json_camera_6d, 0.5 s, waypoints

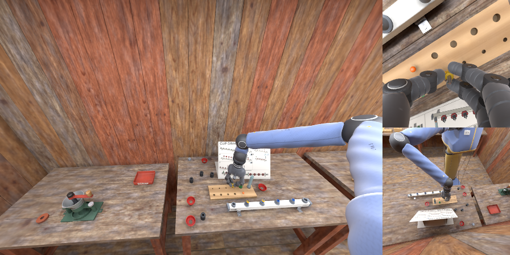R 297 395 898, 1 87 50, -85 -26 46, 2, tips 0 -13 177, 15 12 178, -15 11 178. Base. Camera 881, 0 -87 -50
{"arm": {"position": [0.297, 0.395, 0.898], "rotation": [-0.526, 0.428, -0.735, -0.850, -0.256, 0.459], "gripper": 0.002, "thumb": [0.000, -0.013, 0.177], "index": [0.015, 0.012, 0.178], "middle": [-0.015, 0.011, 0.178]}, "base": [0.000, 0.000, 0.000]}

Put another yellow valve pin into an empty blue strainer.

{"arm": {"position": [0.477, 0.412, 0.816], "rotation": [-0.526, 0.424, -0.737, -0.850, -0.253, 0.461], "gripper": 0.000, "thumb": [0.000, -0.011, 0.176], "index": [0.015, 0.011, 0.177], "middle": [-0.015, 0.010, 0.178]}, "base": [0.000, 0.000, 0.000]}
